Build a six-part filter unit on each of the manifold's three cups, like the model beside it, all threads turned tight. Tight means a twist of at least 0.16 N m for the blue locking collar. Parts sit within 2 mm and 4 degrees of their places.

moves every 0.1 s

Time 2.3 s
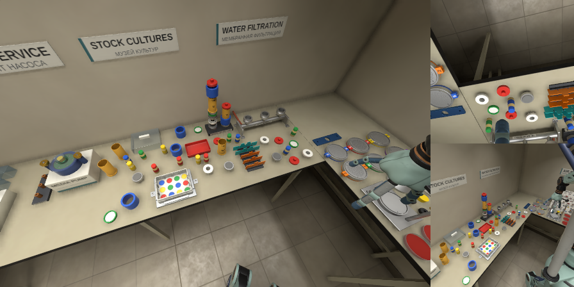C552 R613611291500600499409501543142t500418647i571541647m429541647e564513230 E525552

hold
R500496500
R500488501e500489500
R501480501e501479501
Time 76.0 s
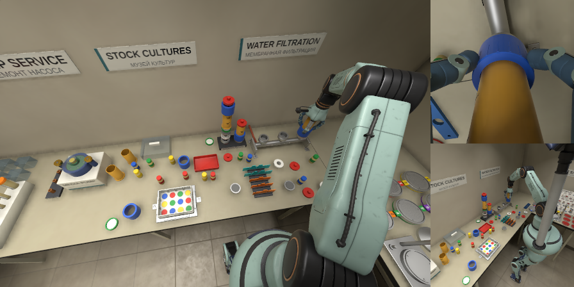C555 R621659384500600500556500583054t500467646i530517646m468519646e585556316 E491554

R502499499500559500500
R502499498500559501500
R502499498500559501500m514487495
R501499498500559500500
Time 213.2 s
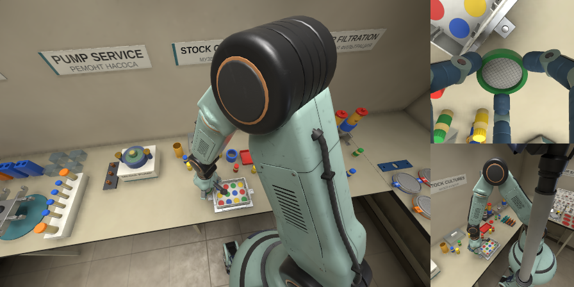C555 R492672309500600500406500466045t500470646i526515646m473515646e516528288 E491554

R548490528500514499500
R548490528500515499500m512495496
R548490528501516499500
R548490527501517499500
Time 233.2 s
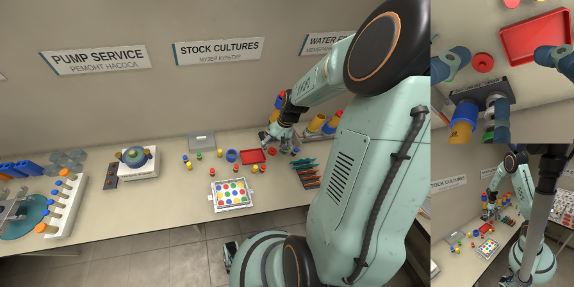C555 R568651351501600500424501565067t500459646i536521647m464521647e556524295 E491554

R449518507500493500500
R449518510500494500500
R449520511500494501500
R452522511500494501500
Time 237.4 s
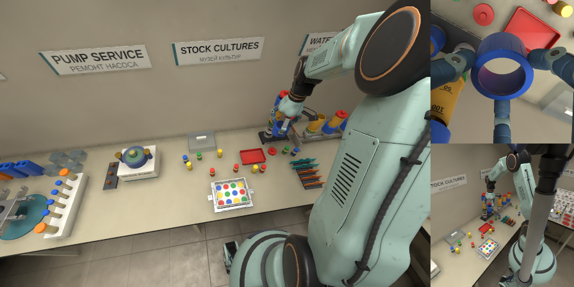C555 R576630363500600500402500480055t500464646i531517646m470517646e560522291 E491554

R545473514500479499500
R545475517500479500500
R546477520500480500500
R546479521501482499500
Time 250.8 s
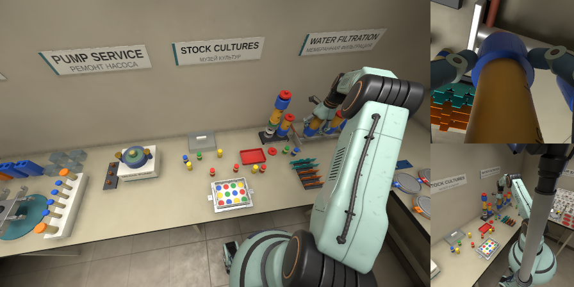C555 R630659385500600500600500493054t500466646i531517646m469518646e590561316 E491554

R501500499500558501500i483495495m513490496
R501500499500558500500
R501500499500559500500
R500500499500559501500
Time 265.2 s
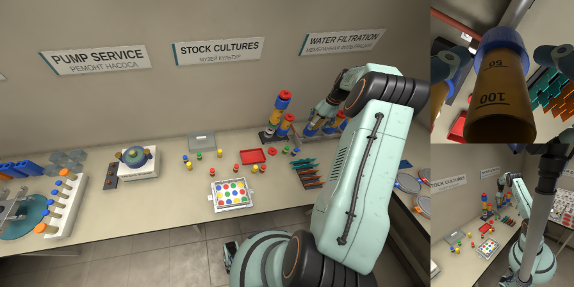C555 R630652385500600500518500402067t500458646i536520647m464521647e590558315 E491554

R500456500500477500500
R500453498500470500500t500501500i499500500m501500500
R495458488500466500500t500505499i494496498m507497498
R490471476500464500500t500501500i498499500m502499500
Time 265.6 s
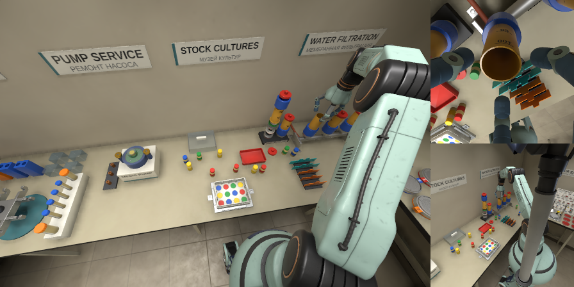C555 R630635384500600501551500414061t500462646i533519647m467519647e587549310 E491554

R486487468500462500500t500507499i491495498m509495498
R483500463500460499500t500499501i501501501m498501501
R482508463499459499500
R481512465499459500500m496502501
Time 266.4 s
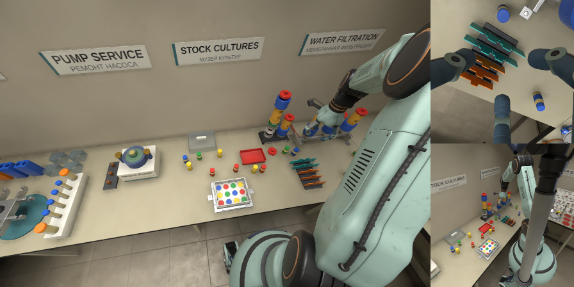C555 R612641358500600500597500523056t500464647i531518647m469518647e576529296 E491554

R471529501500460500500
R471530506500460500500
R471530511500460500500
R471532514500461500500
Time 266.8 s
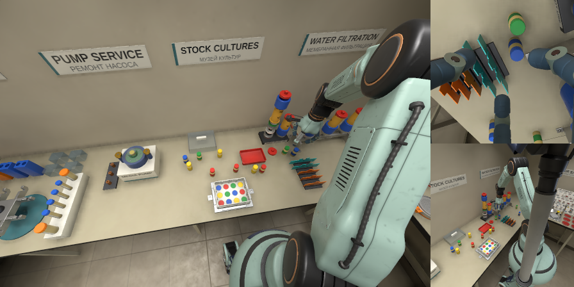C555 R599654360500600500567500575057t500464647i531518647m469518647e573533302 E491554

R472534516500463500500
R472537516500465500500
R475538514501469500500
R479537512501475500500
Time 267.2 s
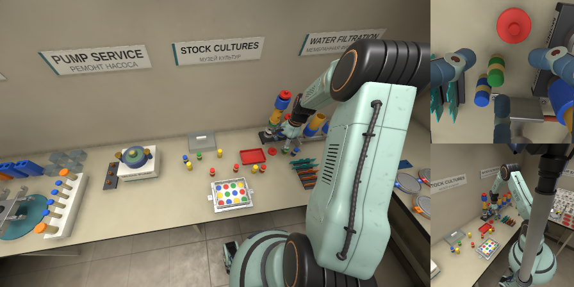C555 R589668366500600500526500597057t500464647i531518647m469518647e569543312 E491554

R485533508500483500500
R490529505500489500500
R495520503
R498512501
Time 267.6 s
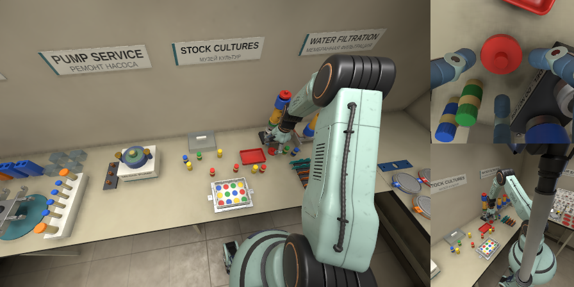C555 R583682369500600499502501600057t500464647i531518647m469518647e568551319 E491554

R500505500
hold
hold
hold
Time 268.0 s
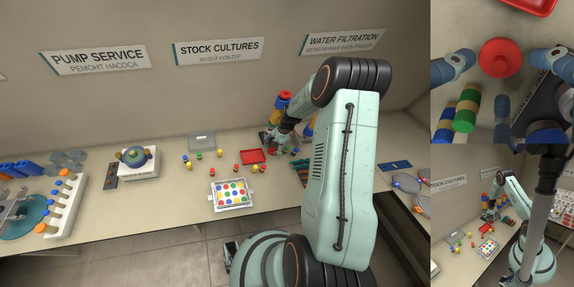C555 R583684370500600500502500600057t500464647i531518647m469518647e568552319 E491554

R501507499
R501514498
R501515499
R500512500t500505500i495498500m504498500
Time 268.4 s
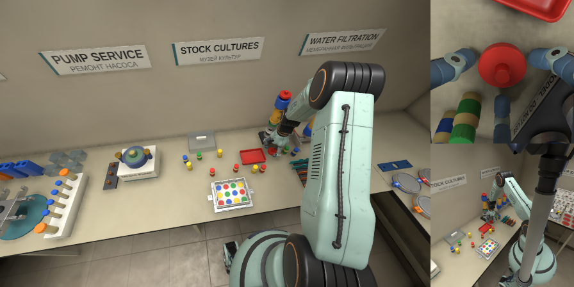C555 R583689369500600500502500600057t500464647i531518647m469518647e569555321 E491554

R500509500
R500505500t500505500i495497500m504498500
R500502500t500505500i496497500m504497500
Rt500501500i499499500m501500500
Rt500504498i495497498m505497498
Rt500507498i491494497m509495497
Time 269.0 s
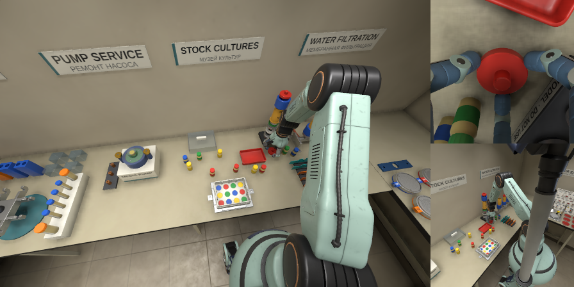C555 R583691369500600500502500600046t500469646i527516647m473516646e569557322 E491554

Rt500510497i488493496m511493496
Rt500509497
R500500500
R500493500
R500485500m511494496
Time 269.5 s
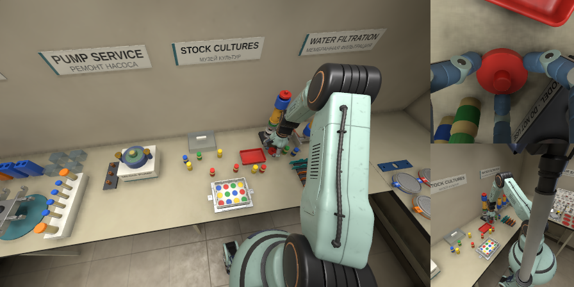C555 R583690369500600500502500600045t500470646i526516646m473515646e569556321 E491554

R500473500
R501464500500499501500
R507456501500498501500
R514453500500497500500
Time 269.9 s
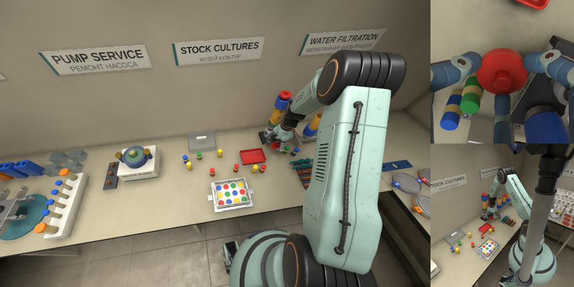C555 R584675369500600500501500600045t500470646i526516647m473516646e568546315 E491554

R521453500500495500500
R526454500499492500500
R530456500499489500500
R532457501500487500500
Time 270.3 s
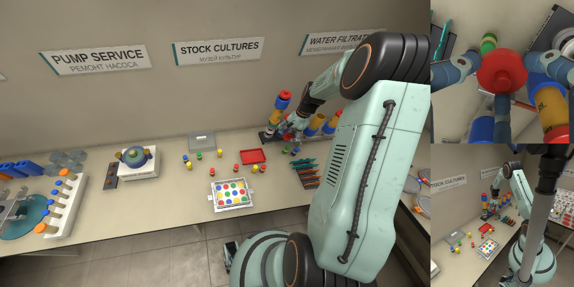C555 R595655369500600500489500599045t500470646i526516647m473516646e571537307 E491554

R532459500500487500500
R533459501500486499500
R533460502500486499500
R534461504500486500500
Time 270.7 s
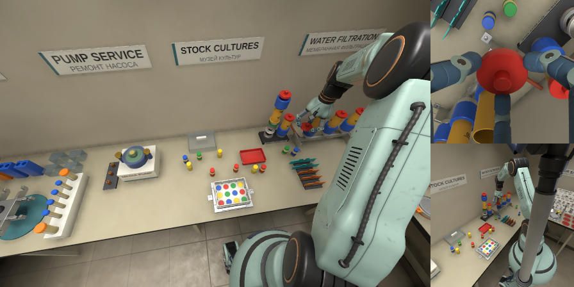C555 R609637369500600500469500595045t500470646i526516647m473516646e575533301 E491554

R535462508500486500500
R535466513500488500500
R532476522500490499500
R528487530500492499500
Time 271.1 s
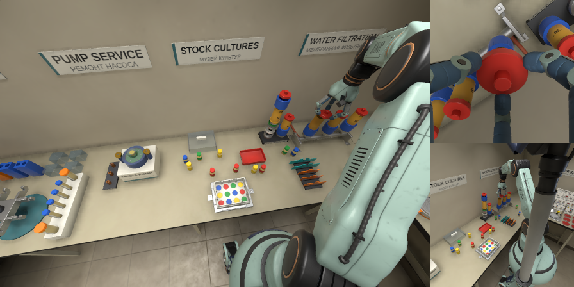C555 R622623373499600500454499589045t500470646i526516647m473516646e582537303 E491554

R520501529500495500500
R513510523500497500500
R506511513
R502509505
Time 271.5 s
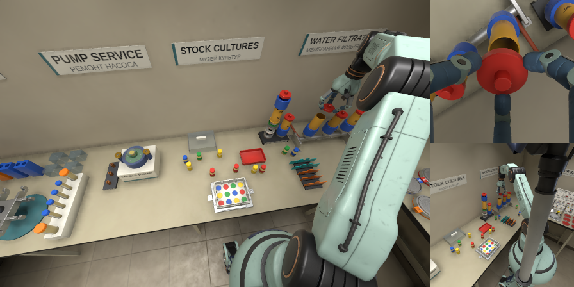C555 R630624384499600500447500585045t500470646i526516647m473516646e587549310 E491554

R500505501
hold
hold
R500506501501500500500
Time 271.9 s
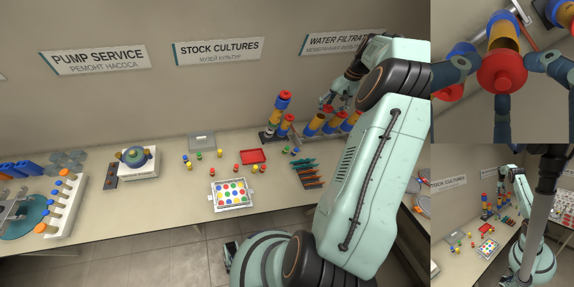C555 R631625385500600500448500585045t500470646i526516647m473516646e588550311 E491554

R499512501
R499517500501500501500
R499520501
R500518500
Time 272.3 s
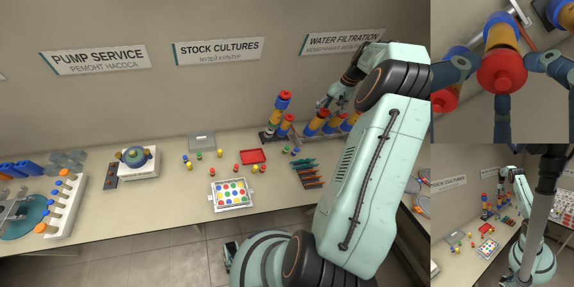C555 R630632385499600501448498585045t500470646i526516647m473516646e588551311 E491554

R500514500
R500510500
R500508500
R500506500
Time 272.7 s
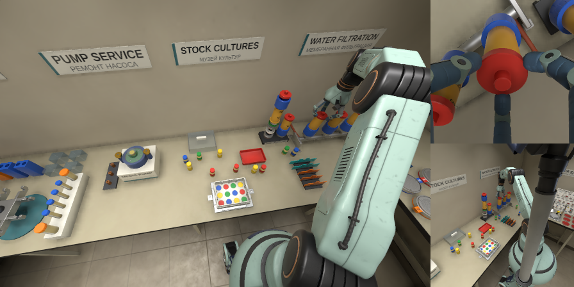C555 R630637385499600501448498585045t500470646i526516647m473516646e589552312 E491554

R500505500
R500504500
R500503500
hold
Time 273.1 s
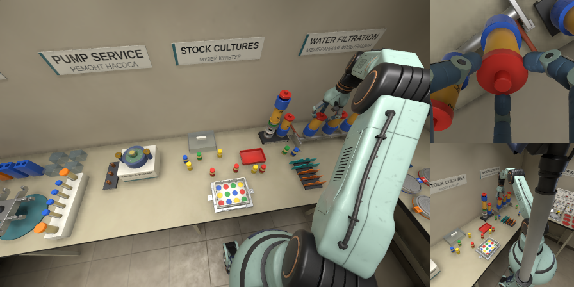C555 R630638385499600501447498585046t500469646i526516647m473516646e589553312 E491554

hold
R500501500t500504499i494496498m505496498
R500500500t500500501i499500500m500500501
Rt500498500i502501500m498501500
Rt500496500i504502500m497502500
Rt500496500i504502500m497502500
R500500500t500500499i499500500m501500500
R500494500t500489500i510505500m491505500
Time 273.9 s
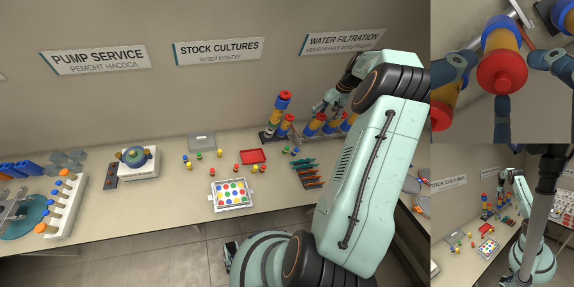C555 R630638385499600501447498585053t500465647i530518647m470518647e589553312 E491554

R500487500m491505500
R500478500
R500470497
R502467486m498501500
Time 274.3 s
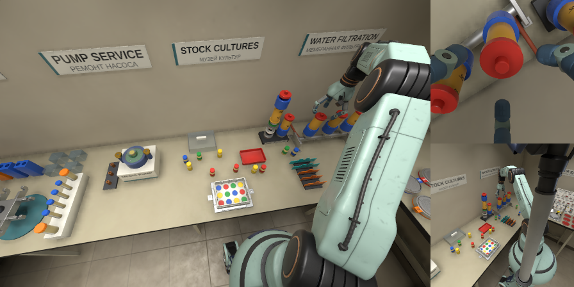C555 R630630384499600502448498585073t500455646i538522647m462522647e588549310 E491554

R504468475499500499500
R506476464
R507483459
R507488459
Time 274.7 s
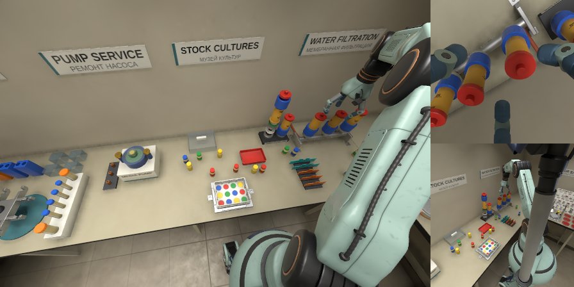C555 R632619370500600501448499585074t500455646i539522647m461523647e585536300 E491554

R506490462
R505497469499500500500
R504504477
R502508487
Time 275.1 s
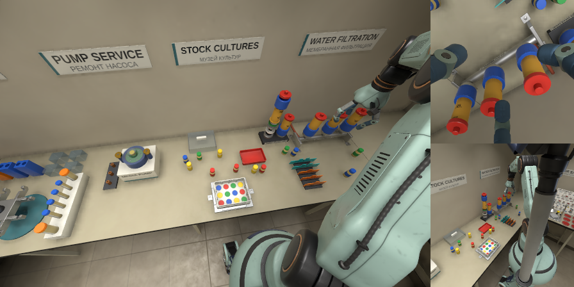C555 R634617358500600501447499585074t500455646i539522647m461523647e584529291 E491554

R501508496
hold
hold
hold
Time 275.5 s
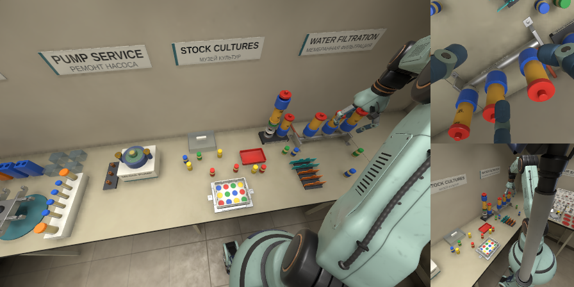C555 R635619355500600500447499585074t500455646i539522647m461523647e584529291 E491554

hold
hold
hold
hold
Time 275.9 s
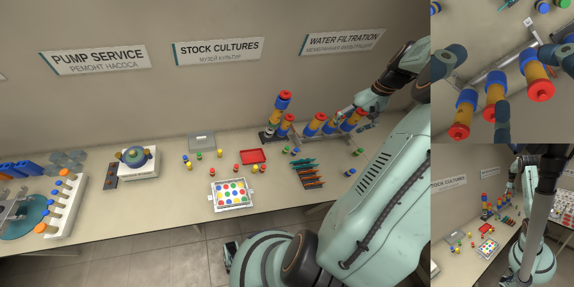C555 R635619356500600500447499585074t500455646i539522647m461523647e584529291 E491554

hold
hold
hold
hold
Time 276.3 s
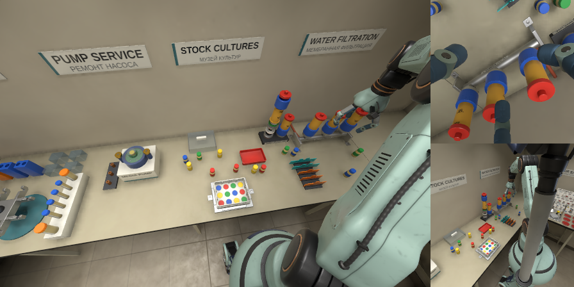C555 R635619356500600500447499585074t500455646i539522647m461523647e584529291 E491554

done
